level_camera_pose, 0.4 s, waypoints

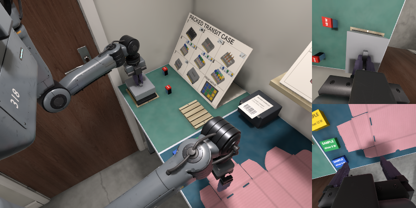R 94 605 235, 0 100 0, 37 0 -93, 94. L -173 652 727, 0 100 0, -88 0 -47, 13. Base. Camera 739, -10 75 65, 99 13 0
R524651309500600500537500407094 L457663432500600500412500453013 B500500500

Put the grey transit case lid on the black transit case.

L457665432500600500412500452008
